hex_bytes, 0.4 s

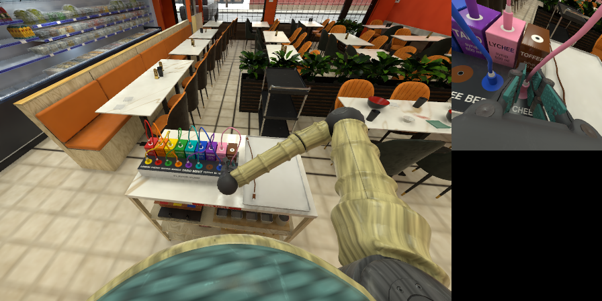R 27 683 550, 9 52 85, 99 0 -10, 14. Base. Head -11 46. Camera 1687, 0 72 70, 100 0 0

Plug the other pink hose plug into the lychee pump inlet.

8028007F8805802806C33800800800800800
